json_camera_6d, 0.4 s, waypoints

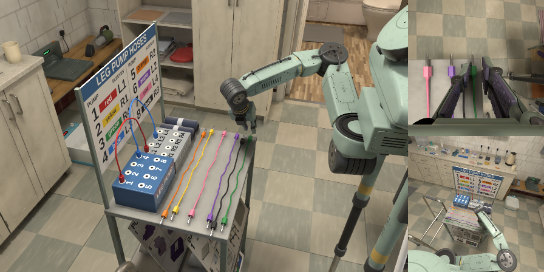R 173 -36 1351, 32 43 84, 93 4 -37, 22. Camera 858, -1 -80 -60
{"arm": {"position": [0.173, -0.036, 1.351], "rotation": [0.198, -0.901, 0.385, 0.926, 0.044, -0.374], "gripper": 0.022}}

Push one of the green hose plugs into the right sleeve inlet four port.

{"arm": {"position": [0.168, -0.024, 1.360], "rotation": [0.145, -0.913, 0.381, 0.936, 0.002, -0.352], "gripper": 0.022}}
